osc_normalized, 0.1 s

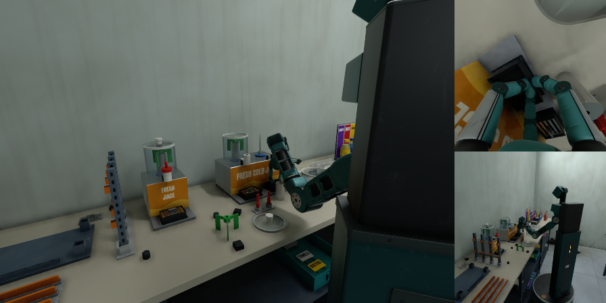R 510 268 37, 4 3 -100, -98 21 -3, 0, tips 0 -6 152, 10 6 152, -6 3 152. Base. Camera -463 189 452, 92 32 -24, 32 -95 -4

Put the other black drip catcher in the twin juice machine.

[-0.001, -0.001, -0.002, 0.000, 0.000, 0.000, 0.93, 0.000, 0.000, 0.000, 0.000, 0.000, 0.000, 0.000, 0.000, 0.000, 0.000, 0.000, 0.000]
